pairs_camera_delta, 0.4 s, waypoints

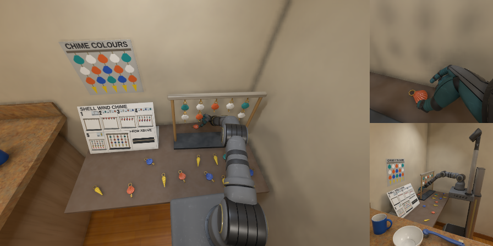R 104 -2 1019, -63 49 61, 5 -75 66, 33, tips 13 8 104, 13 70 105, 5 36 62. Base. Head -7 49. Camera 820, 0 -66 -75

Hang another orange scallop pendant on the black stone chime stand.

position x=-19 y=+25 z=+39 rotation rx=+0.1 ry=+1.0 rz=-1.1 thumb thumb_x=+0 thumb_y=+0 thumb_z=+0 index index_x=+0 index_y=+0 index_z=+0 middle middle_x=+0 middle_y=+0 middle_z=+0 | base forward=+0 left=+0 turn_left=+0.0
